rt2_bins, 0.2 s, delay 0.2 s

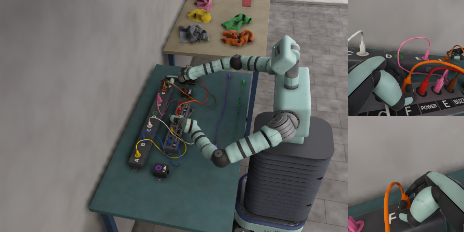R 771 -219 928, 45 77 -45, 87 -49 3, 2, tips 16 28 90, 15 48 91, 5 37 53. L 629 3 915, 9 -85 -52, -100 -10 -2, 0, tips 16 -28 90, 15 -48 92, 6 -33 64. Base. Camera 231 1373 2275, 21 -69 -69, -97 -24 -5

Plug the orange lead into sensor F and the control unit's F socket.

0 128 128 124 128 128 128 255 127 128 128 128 128 128 128 128 128 128 128 124 128 128 128 255 128 128 128 128 128 128 128 128 128 128 128 128
